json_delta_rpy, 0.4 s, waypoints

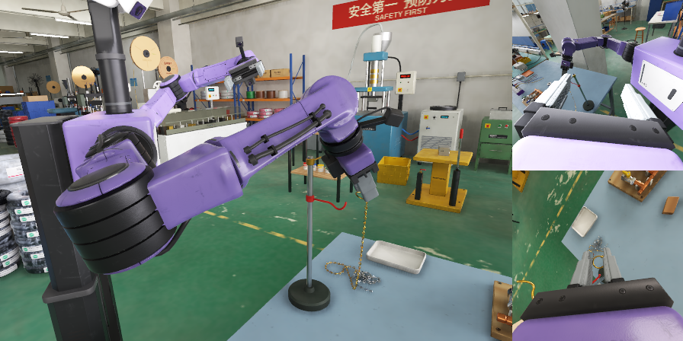R 516 -370 294, 55 22 -81, -8 -95 -31, 23. L 396 62 521, -33 -91 -26, -84 40 -35, 94. Camera 153 -847 494, 28 92 -26, 95 -30 -4

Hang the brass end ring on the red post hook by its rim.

{"right": {"position": {"x": -24.3, "y": 7.7, "z": -8.4}, "grip": 0.11}, "left": {"position": {"x": -0.5, "y": 0.0, "z": 0.1}}}
